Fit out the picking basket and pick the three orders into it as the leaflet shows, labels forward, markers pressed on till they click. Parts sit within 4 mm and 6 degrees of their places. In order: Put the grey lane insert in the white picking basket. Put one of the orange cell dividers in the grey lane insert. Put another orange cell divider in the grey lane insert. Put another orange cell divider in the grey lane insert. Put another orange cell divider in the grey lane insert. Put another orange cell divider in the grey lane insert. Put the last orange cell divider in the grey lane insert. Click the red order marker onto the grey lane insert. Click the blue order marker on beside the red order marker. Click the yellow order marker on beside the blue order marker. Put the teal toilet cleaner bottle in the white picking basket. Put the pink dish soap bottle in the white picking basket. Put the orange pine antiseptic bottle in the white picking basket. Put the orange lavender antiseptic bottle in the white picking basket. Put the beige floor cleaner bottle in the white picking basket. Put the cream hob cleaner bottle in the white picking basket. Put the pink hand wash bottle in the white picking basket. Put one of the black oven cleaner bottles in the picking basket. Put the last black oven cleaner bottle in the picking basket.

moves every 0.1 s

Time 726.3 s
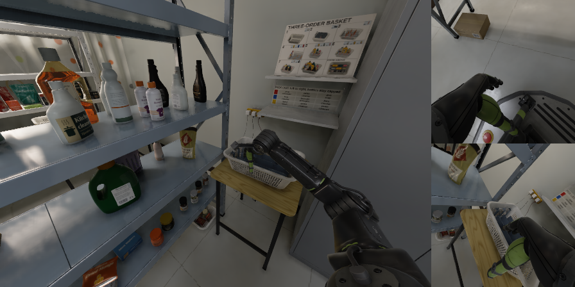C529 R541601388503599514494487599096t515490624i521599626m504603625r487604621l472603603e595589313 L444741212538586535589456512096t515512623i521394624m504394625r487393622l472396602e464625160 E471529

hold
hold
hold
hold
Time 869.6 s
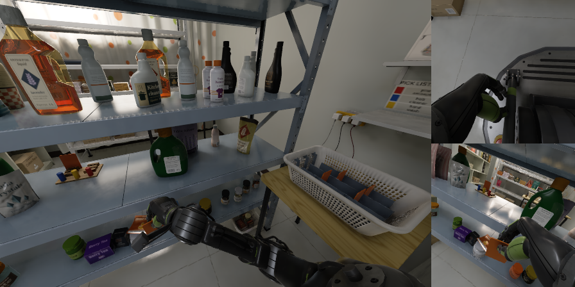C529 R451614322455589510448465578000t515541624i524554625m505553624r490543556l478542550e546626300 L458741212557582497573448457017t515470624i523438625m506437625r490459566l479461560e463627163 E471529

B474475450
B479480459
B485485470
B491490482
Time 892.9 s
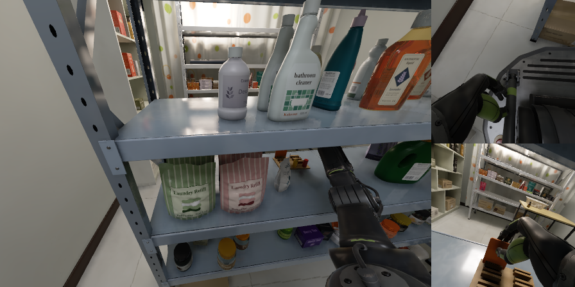C529 R597599426464586536502462592012t515534624i523560625m506560625r490540566l478539560e595582316 L458741212557582497573448457017t515470624i523438625m506437625r490459566l479461560e463627163 E471529

hold
Ri500495500m500496500
Rt500503500i500495500m500496500
Rt501500500i500499500m500496501
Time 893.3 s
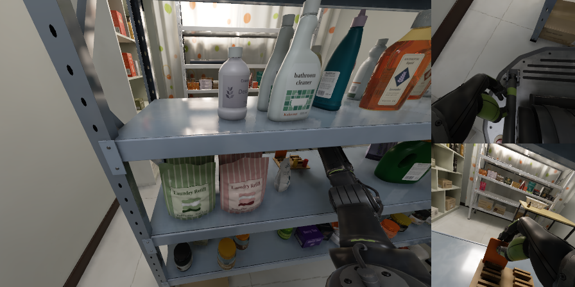C529 R597599426464586536502462592003t515538625i524555626m506555625r490540566l478539560e596582316 L458741212557582497573448457017t515470624i523438625m506437625r490459566l479461560e463627163 E471529

Rm500495500
Rt501507498i499496499m500499499
Rt501515495i499492497m500497497r500500498l501500498
Rt502522492i498489496m499494496r500500497
Rt502522491i498489495m499492495l501500497
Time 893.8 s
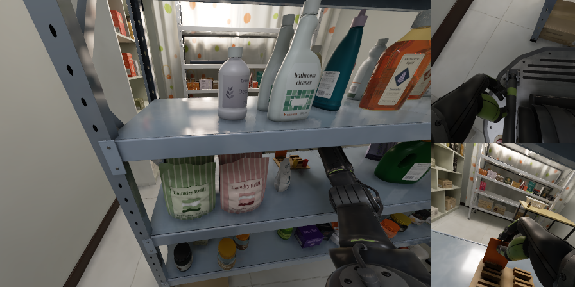C529 R597599426464586536502462592000t515540624i524554626m506553625r490540564l479539558e596582316 L458741212557582497573448457017t515470624i523438625m506437625r490459566l479461560e463627163 E471529

Rr500500497
Rt502520492r500500497l501500498
R499498500i497489496l501500498
R498492500500500499500r500500497l500500498
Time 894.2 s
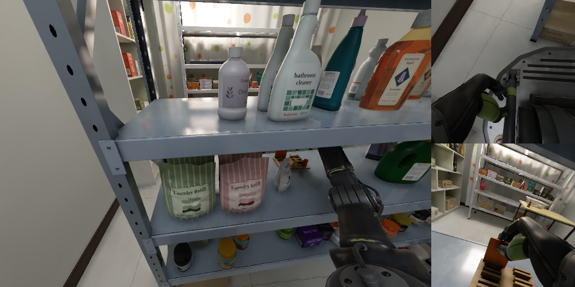C529 R597599426464586536502462593000t515540624i524554626m506553625r490540561l479539555e596582315 L458741212557582497573448457017t515470624i523438625m506437625r490459566l479461560e463627163 E471529

R499486500500499499500
R499484497502499500500i497488495r500501497l500500498
R500485494505500500500e513502488
R501483490507500500500
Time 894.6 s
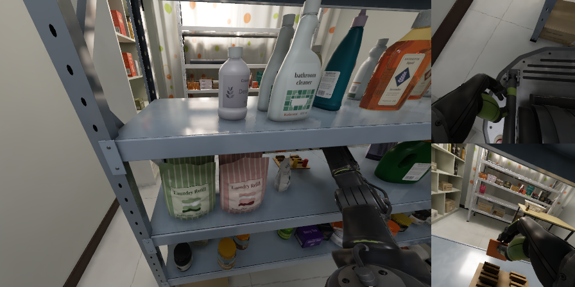C529 R597592424465585540501458591000t515540624i524552625m506553624r490541558l479539553e598581313 L458741212557582497573448457017t515470624i523438625m506437625r490459566l479461560e463627163 E471529

R501482485509500500500t502520492i497491497r499501498l500501499
R501485481508500501500
R501488477506500501500
R502493470i498490496m500493497r500502499l500501499e514516472
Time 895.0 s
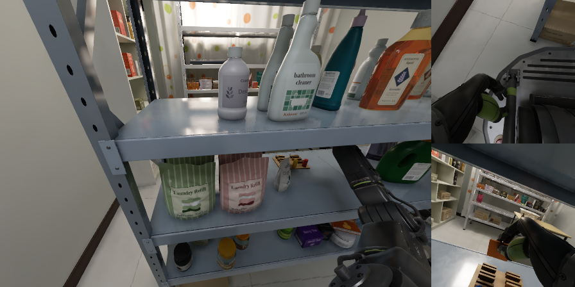C529 R598586415464579549502448585000t514540624i523552626m506553624r490541556l478540552e608585302 L458741212557582497573448457017t515470624i523438625m506437625r490459566l479461560e463627163 E471529

R503498464e509523472
R505501459500499500500
R505501453
R506501449
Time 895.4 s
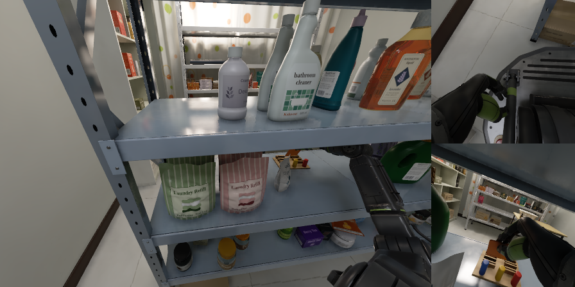C529 R600586395464579550501447585000t514540624i524552625m506554625r490543556l478541551e610596289 L458741212557582497573448457017t515470624i523438625m506437625r490459566l479461560e463627163 E471529

R507501448
R506501449498500500500
R505501448
R505501448
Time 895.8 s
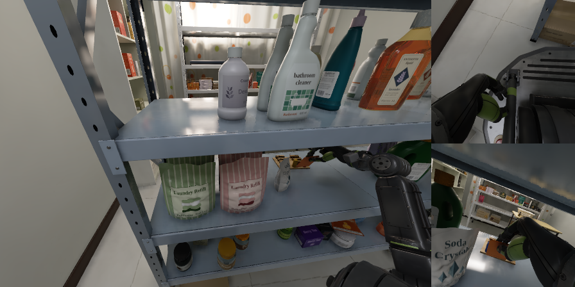C529 R604586372465579550502447585000t514540624i524552625m506554625r490543556l478541551e609607274 L458741213557582497573448457017t515470624i523438625m506437625r490459566l479461560e463627163 E471529

R506501448
R506501449
R505501448
R505501449e491511467
